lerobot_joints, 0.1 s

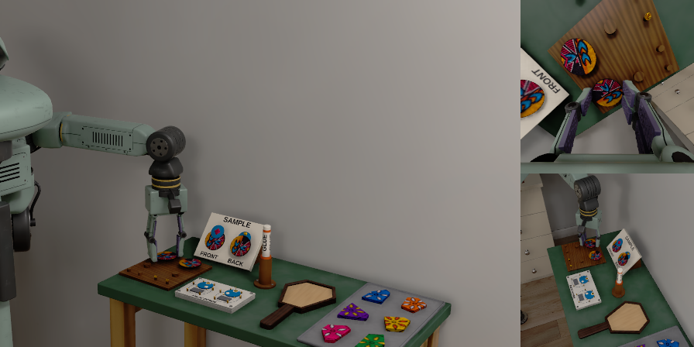R joints -52 105 81 124 73 89 51, 604 -86 31, -1 0 -100, -83 56 0, 49. Torso joints 619. Camera -756 -1289 757, 78 55 -29, 58 -81 3
{"j1.pos": -51.6, "j2.pos": 104.8, "j3.pos": 81.3, "j4.pos": 123.8, "j5.pos": 72.6, "j6.pos": 88.8, "j7.pos": 50.9, "grip.pos": 41, "t1.pos": 618.9}

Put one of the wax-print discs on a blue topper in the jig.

{"j1.pos": -51.4, "j2.pos": 105.5, "j3.pos": 80.1, "j4.pos": 123.5, "j5.pos": 71.3, "j6.pos": 89.4, "j7.pos": 50.6, "grip.pos": 39, "t1.pos": 619.0}
